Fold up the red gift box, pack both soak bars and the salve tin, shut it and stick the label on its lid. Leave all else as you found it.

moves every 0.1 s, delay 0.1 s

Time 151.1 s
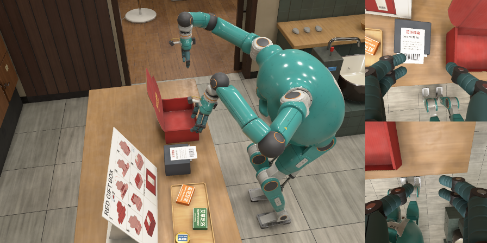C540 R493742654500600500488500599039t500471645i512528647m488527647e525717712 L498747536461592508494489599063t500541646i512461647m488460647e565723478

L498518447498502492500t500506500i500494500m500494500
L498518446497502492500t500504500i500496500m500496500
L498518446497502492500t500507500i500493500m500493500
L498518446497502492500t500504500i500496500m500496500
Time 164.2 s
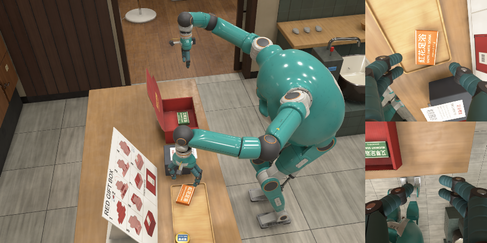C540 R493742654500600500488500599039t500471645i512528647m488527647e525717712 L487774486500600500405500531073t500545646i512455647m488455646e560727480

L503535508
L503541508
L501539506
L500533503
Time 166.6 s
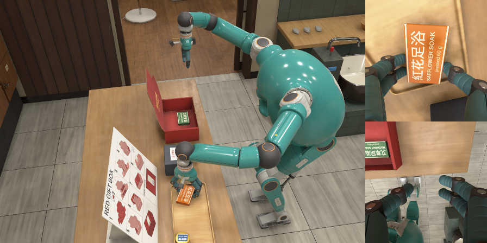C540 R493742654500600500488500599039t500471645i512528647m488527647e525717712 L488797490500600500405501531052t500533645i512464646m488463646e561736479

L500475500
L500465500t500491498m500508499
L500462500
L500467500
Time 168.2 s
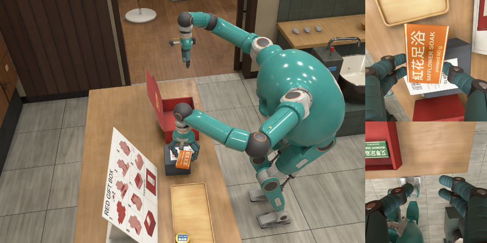C540 R493742654500600500488500599039t500471645i512528647m488527647e525717712 L486774522500600499402500518052t500533645i512464646m488464646e552729486

L500493562500493500500
L500494561500493500500
L500494561501492500500
L500493561501492500500e476495537
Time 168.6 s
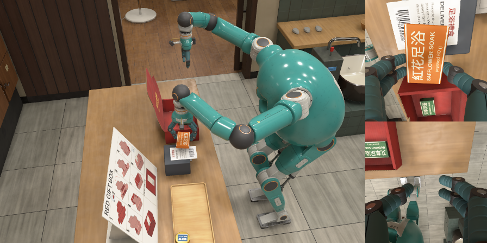C540 R493742654500600500488500599039t500471645i512528647m488527647e525717712 L485771549500600500400500507052t500533645i512464646m488464646e540729498

L500493561500493500500e478492540
L500494561500493500500e480484544
L500497559500493500500e484486543
L500508549501494500500
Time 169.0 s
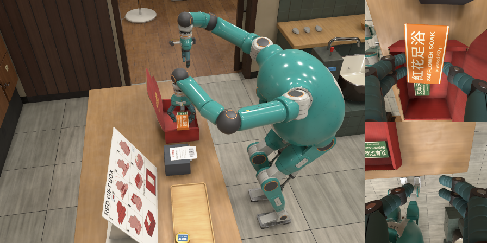C540 R493742654500600500488500599039t500471645i512528647m488527647e525717712 L484769575500600499400500495052t500533645i512464646m488464646e530725515

L500524536501495500500
L499536518
L500543506500499500500
L500542500
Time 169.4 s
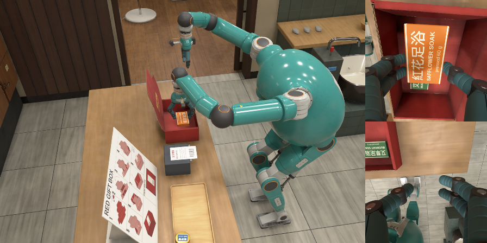C540 R493742654500600500488500599039t500471645i512528647m488527647e525717712 L484780588500600500401500489052t500533645i512464646m488464646e525728526

L500537500
L500531500
L500523500t500494499i500505499m500506499
L500513499t500498500i500502500m500502500
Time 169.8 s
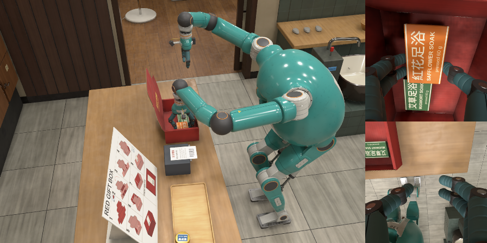C540 R493742654500600500488500599039t500471645i512528647m488527647e525717712 L484795588500600500401500489052t500533645i512464646m488464646e525736526

Lt500501500i500499500m500499500
Lt500502500i500498500m500498500
Lt500503500i500496500m500496500
Lt500504500i500495500m500495500
Lt500507500i500495500m500494500
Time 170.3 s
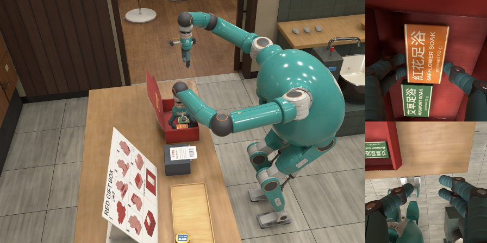C540 R493742654500600500488500599039t500471645i512528647m488527647e525717712 L484797588500600500401500490056t500535646i512462646m488462646e525738526

Lt500505500
Li500499500m500498500
Li500502500
Lm500502500
hold
Lm500502500
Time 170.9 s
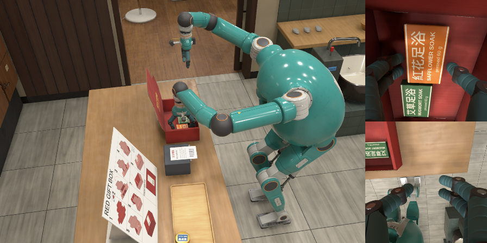C540 R493742654500600500488500599039t500471645i512528647m488527647e525717712 L484797588500600500401500490065t500541646i512459646m488458646e525738526

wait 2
L500480500
L500459499
L500448495500502500500
L500451487499504500500t500501500i500499500
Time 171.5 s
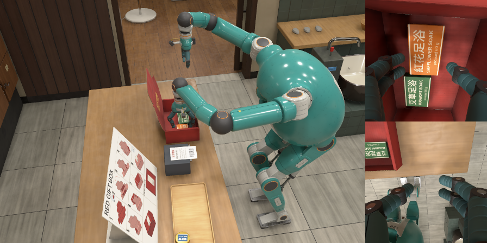C540 R493742654500600500488500599039t500471645i512528647m488527647e525717712 L484789588500600500401500489065t500541646i512460646m488459647e525734526

L499464469498509501500
L499479453498514502500
L500489443498517503500
L500493440497517503500t500501500
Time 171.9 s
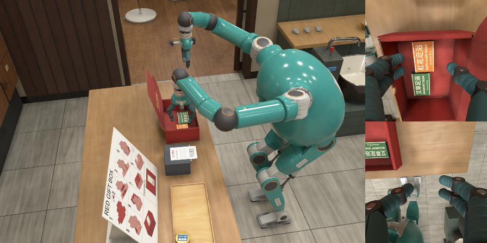C540 R493742654500600500488500599039t500471645i512528647m488527647e525717712 L484773575498600498400498502066t500542646i512459646m488459647e529726517

L499496440496517502500
L499496441496518502500
L499495441497518503500e527494463
L499495440497518503500t500501500i500499500m500499500e529495466
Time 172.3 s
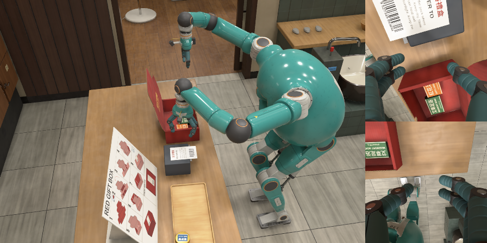C540 R493742654500600500488500599039t500471645i512528647m488527647e525717712 L484770549494600495404495528066t500542646i512459646m488459647e539725500

L499496440496518503500e529496470
L499496440496518503500e531495472
L499496440497517502500
L499496440497517502500i500499500m500499500
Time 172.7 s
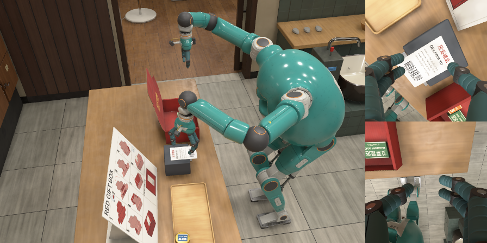C540 R493742654500600500488500599039t500471645i512528647m488527647e525717712 L485768523488599492415494553068t500543646i512458646m488458646e553723486

L498498440497518503500
L498500440496518503500t500501500
L498501440496518503500
L497503441497518503500
